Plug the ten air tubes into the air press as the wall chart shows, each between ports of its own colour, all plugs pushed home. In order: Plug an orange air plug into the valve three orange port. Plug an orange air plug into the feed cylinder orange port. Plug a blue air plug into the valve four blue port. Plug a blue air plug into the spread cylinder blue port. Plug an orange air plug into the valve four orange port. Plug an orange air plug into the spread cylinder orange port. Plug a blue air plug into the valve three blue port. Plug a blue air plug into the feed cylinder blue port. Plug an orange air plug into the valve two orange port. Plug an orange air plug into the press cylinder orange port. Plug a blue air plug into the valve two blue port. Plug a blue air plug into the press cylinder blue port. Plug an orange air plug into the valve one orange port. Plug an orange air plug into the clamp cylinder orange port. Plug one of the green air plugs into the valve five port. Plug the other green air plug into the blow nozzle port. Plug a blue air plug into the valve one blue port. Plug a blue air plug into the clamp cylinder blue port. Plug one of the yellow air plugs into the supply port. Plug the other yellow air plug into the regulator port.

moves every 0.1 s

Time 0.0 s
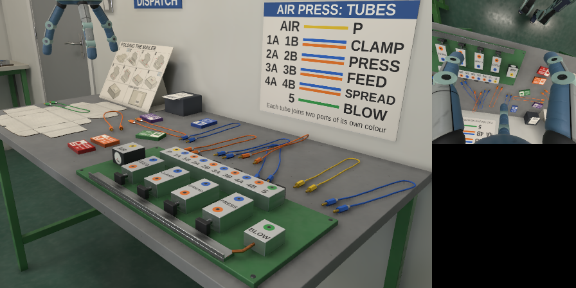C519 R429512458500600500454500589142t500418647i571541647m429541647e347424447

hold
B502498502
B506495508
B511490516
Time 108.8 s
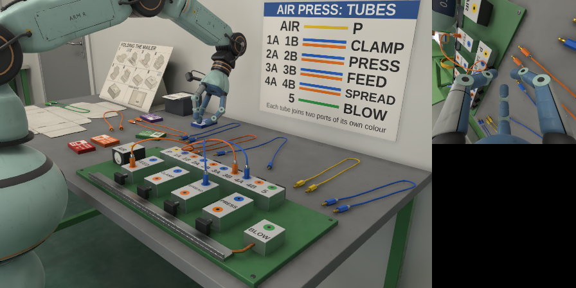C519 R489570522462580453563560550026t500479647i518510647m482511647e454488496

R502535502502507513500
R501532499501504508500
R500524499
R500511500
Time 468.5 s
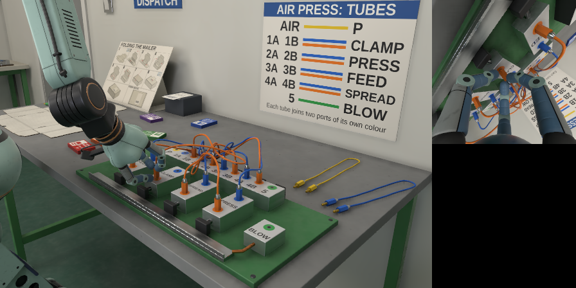C519 R464577446539574555537433564014t500481647i509509645m490507645e408456442

R499510499
R500509500
hold
hold
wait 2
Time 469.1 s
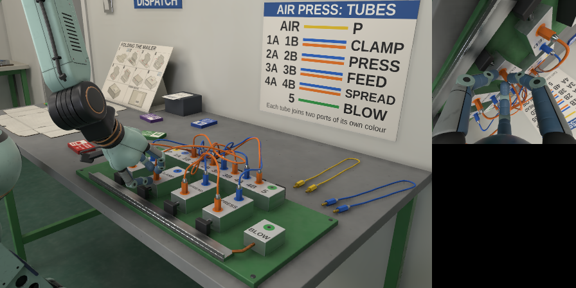C519 R464578446539574555537433564014t500481647i509510645m490508645e408457442

R500502500i494496497m507496496
R500499500i499500500m500499500
R500498500500500501500t500498500i502501500m498501500
R500498499i503502500m497502500
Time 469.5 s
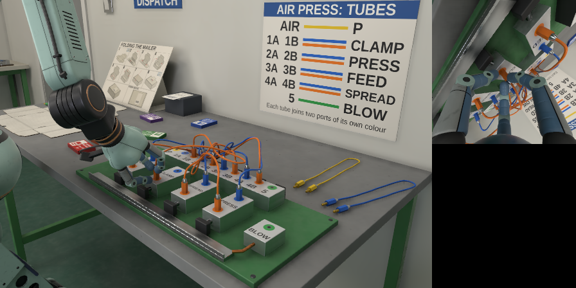C519 R464578446538574555538433564016t500480647i510509645m489508645e408457442

R500498498t500498500
R498496498
R496491495499501499500i504501501m497502501
R493485491499503499500i505500501m496502501
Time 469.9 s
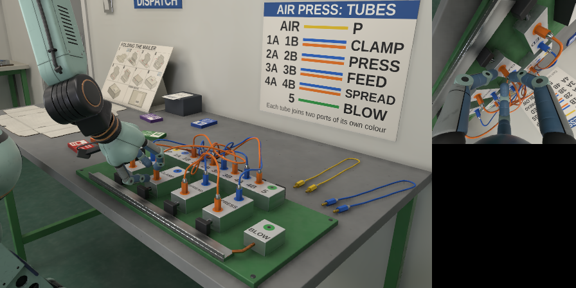C519 R463575444540575554538434564021t500479647i513511645m486509645e406455442

R491476488499504498500
R490469489499505498500i504500501m497501501
R488465500500507501500m498500501
R486464513503509504500
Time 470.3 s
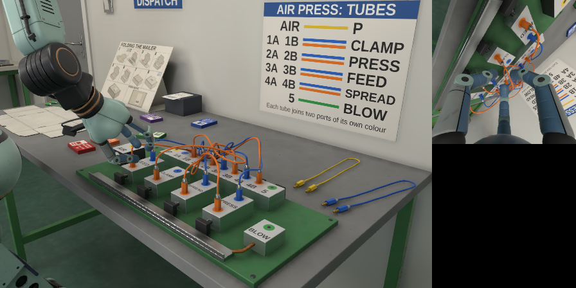C519 R458561442545575549544434560026t500479647i518511646m482511646e397444445

R481473528506508507500
R475486539508507511500
R473494542509506513500
R472497544509506514500
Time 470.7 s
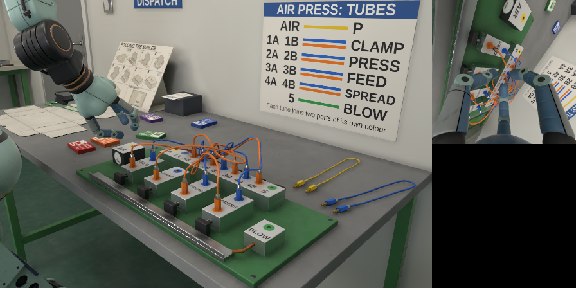C519 R447554459538575553561436546026t500479647i518511646m482511647e389435456

R472499544509506515500
R472499544508505516500
R472500544508505516500
R472500545507504516500
